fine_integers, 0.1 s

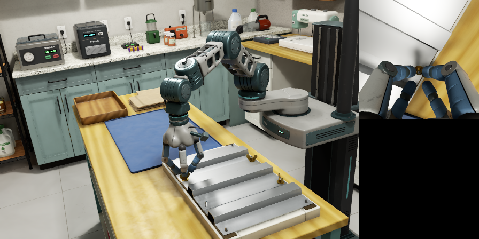R 631 216 82, 0 0 -100, 95 -31 0, 23, tips 0 -21 158, 21 0 157, 0 21 157, -21 0 157. Base. Camera 953 1156 650, -30 -88 -37, -93 36 -9
63135,21614,8174,-25416,-18438,-4,2273,0,-2082,15754,2057,0,15720,0,2090,15722,-2072,0,15705,0,0,0

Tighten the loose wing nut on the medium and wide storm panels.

63140,21620,8162,-20095,-24126,4,2246,0,-2101,15712,2066,0,15701,0,2056,15699,-2085,0,15702,-4,-1,-1
